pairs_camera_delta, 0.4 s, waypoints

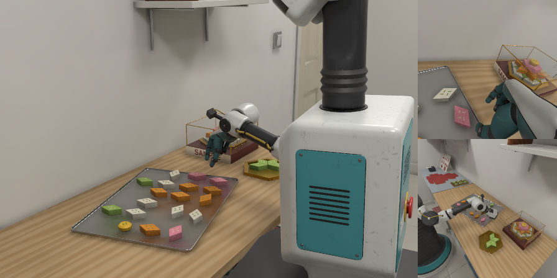R 3 71 1521, -34 92 20, -27 -30 91, 28, tips 15 17 124, 15 77 126, 6 43 74, -10 40 66, -21 39 60. Base. Camera 610, -2 -95 -32

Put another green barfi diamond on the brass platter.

position x=-158 y=+22 z=-43 rotation rx=-1.2 ry=+6.0 rz=+8.1 grip=+1 thumb thumb_x=+0 thumb_y=+0 thumb_z=+0 index index_x=+0 index_y=+0 index_z=+0 middle middle_x=+0 middle_y=+0 middle_z=-1 ring ring_x=+0 ring_y=+0 ring_z=-1 little little_x=+0 little_y=+0 little_z=+0 | base forward=+0 left=+0 turn_left=+0.0
